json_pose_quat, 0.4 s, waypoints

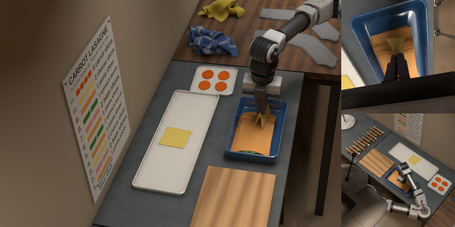R 595 -12 878, 2 -2 -100, -100 0 -2, 4. Base. Camera 403 1284 1980, 27 -72 -64, -96 -28 -9
{"arm": {"position": [0.595, -0.012, 0.878], "rotation": [0.000, 0.709, -0.705, 0.011], "gripper": 0.004}, "base": [0.000, 0.000, 0.000]}

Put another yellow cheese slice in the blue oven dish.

{"arm": {"position": [0.623, -0.010, 0.862], "gripper": 0.000}}
